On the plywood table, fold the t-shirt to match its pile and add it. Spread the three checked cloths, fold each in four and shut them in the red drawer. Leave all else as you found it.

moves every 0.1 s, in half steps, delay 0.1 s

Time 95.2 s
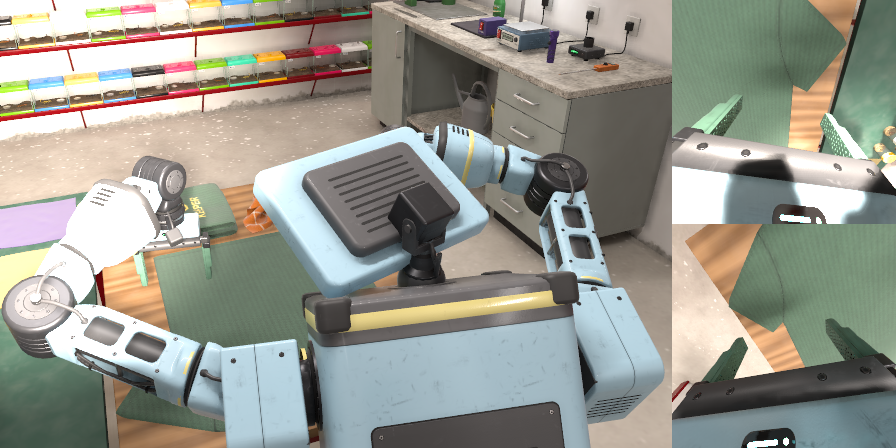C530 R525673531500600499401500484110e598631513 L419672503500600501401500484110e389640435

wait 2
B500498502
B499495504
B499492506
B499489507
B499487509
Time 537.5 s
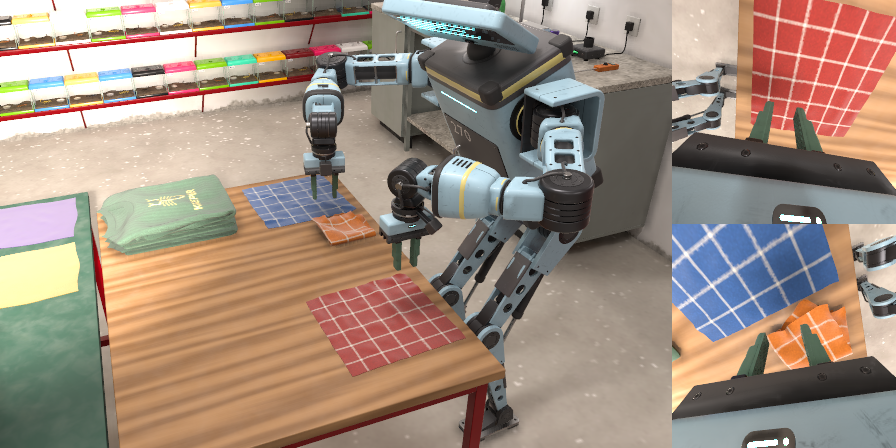C530 R491708652499600500599501510049e496638727 L534695545500600500406500465029e602636509

R532504519500514498500e505498515
R525506514502512498500e502496512
R516504510500508500500
R509502505
hold
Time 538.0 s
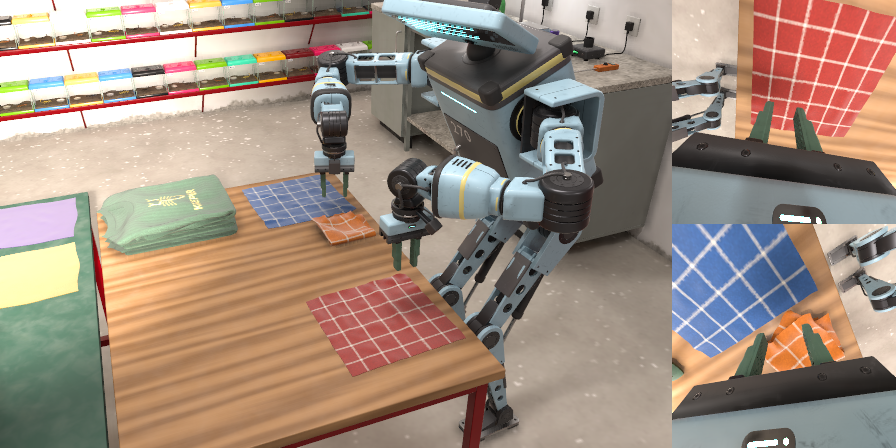C530 R496709655500600500600500501049e497638731 L534695545500600500406500465029e602637509

hold
hold
R500510498502492500486
R502520500502482500464
R502528500500474500500
R502534500500470500477
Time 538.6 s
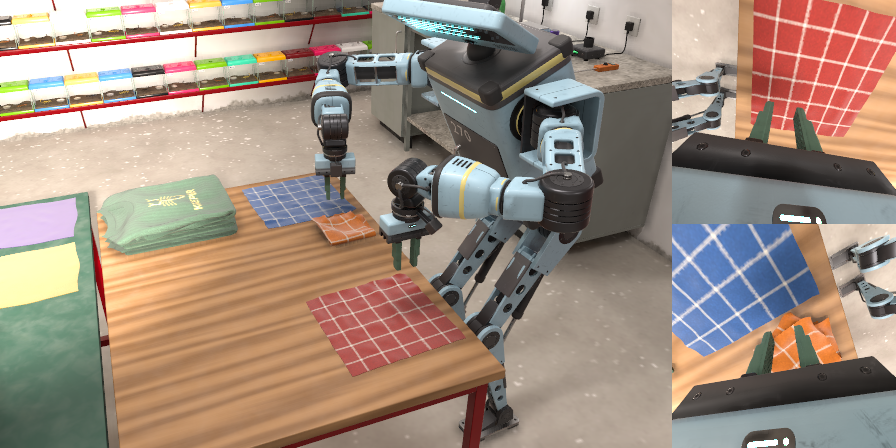C530 R497712655500600500599500513015e497639730 L534695545500600500406500465029e602637509

R502538500500472500500
R502536498500474500495
R502534500500478500500
R502528500500486500500
R502516500500492500500
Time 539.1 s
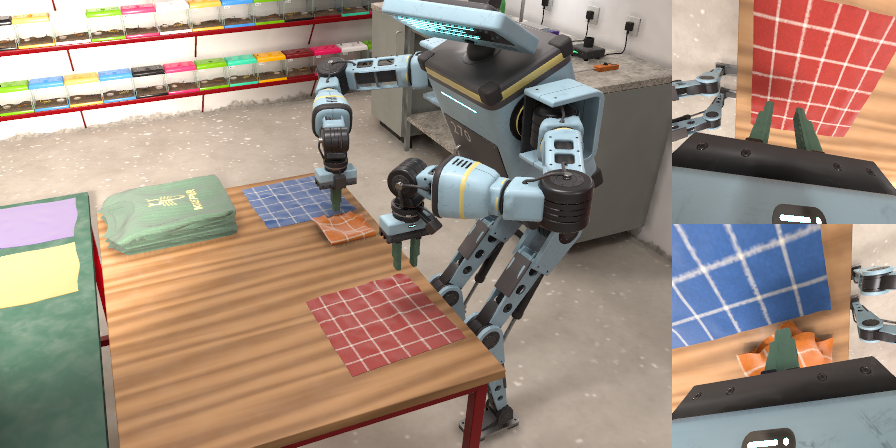C530 R497722655500600500594500534000e497644728 L534695545500600500406500465029e602637509

R500504500
hold
hold
R500504500
R502510500
R502514500
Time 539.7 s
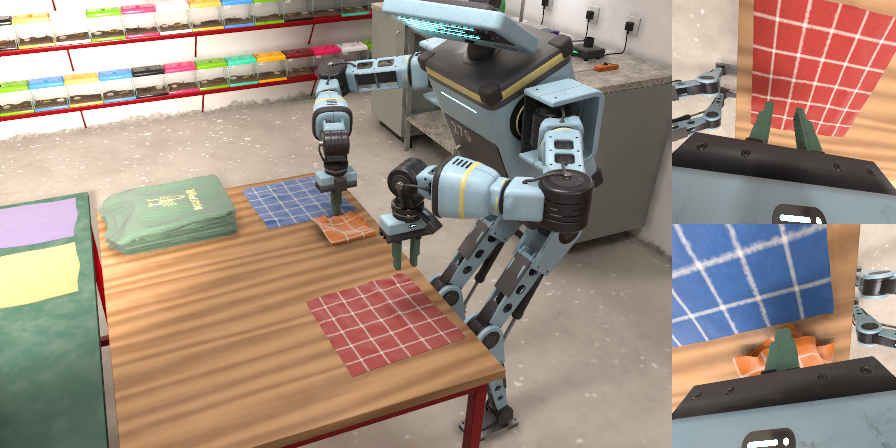C530 R497723655500600500594500535000e497645728 L534695545500600500406500465029e602637509

R502514498
R502514500
R500512500
R498508500
hold
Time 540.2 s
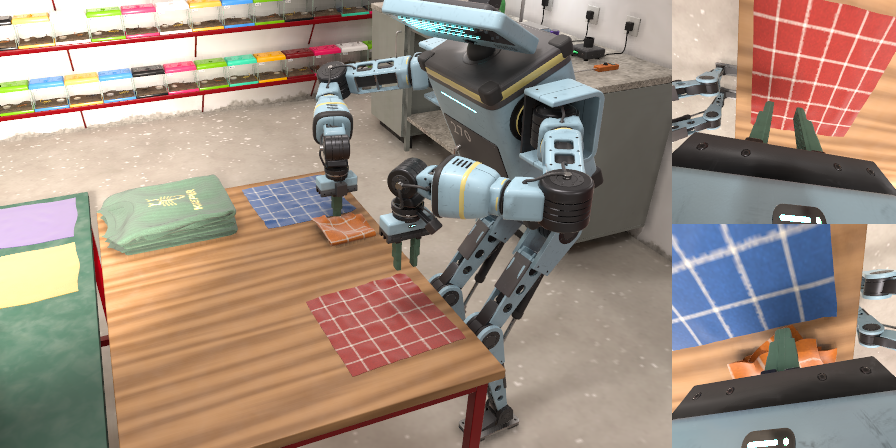C530 R498726654500600500594500535000e497646728 L534695545500600500406500465029e602636509

hold
R505504503500504500500e500496500
R511504504500508500500
R517504507500512500500
R522504511500514500500
R526504510500518500500
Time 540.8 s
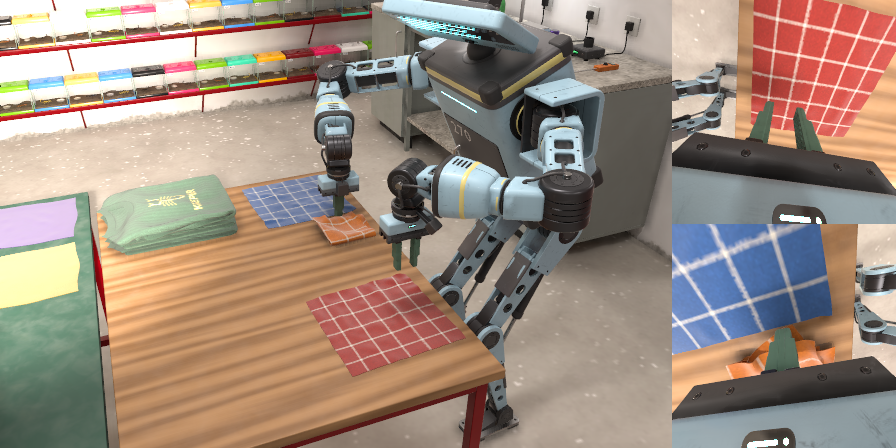C530 R500726655500600500596500529000e498646729 L534695545500600500406500465029e602636509

R526504510500522500500
R526504510500526498500
R528504508500526498500
R527504506500526500500
R525504504502528500500
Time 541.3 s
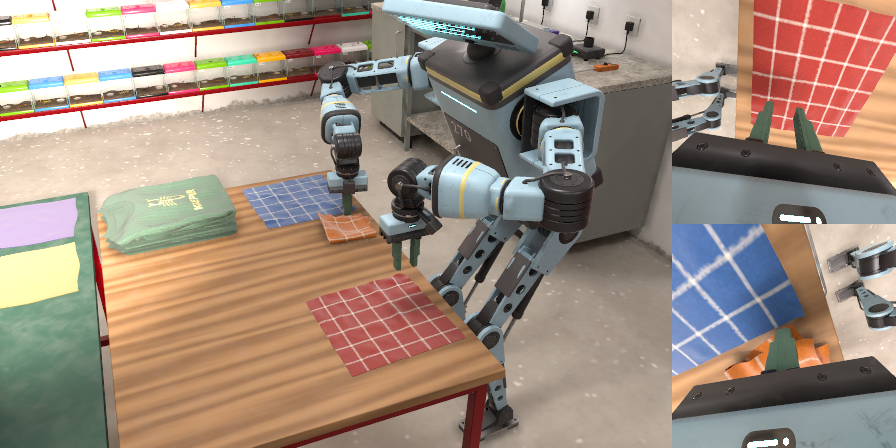C530 R507726657500600499600500508000e499648731 L534695545500600500406500465029e602636509

R523504502502524498500
R516504501500516498500
R511504502500508500500e500498498
R504504501
hold
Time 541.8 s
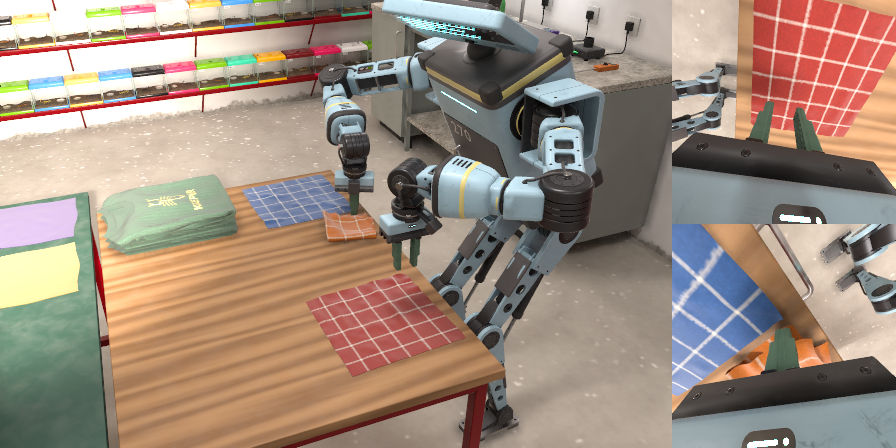C530 R511726658500600500600500492000e499649731 L534695545500600500406500465029e602636509

hold
R500494502
R500480502500502500510
R496460499500506500507
R493446497500510500510
